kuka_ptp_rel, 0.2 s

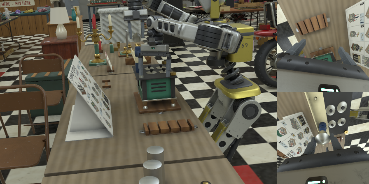R joints 120 17 -89 82 -59 94 -21, 423 -3 343, 1 17 -98, -100 0 -1, 46. L joints 113 56 -97 120 -82 100 -57, 381 242 219, 9 15 -98, 87 -50 0, 109. Torso joints 355. Base. Camera 575 1597 596, -9 -94 -32, -99 11 -6

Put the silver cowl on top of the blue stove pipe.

R: PTP_REL {A1 -0.91, A2 0.51, A3 -0.39, A4 2.00, A5 -0.76, A6 -1.41, A7 0.88}
R: GRIP(36.1)
L: PTP_REL {A1 0.00, A2 0.07, A3 0.00, A4 0.08, A5 -0.02, A6 -0.02, A7 0.01}
L: GRIP(110.0)
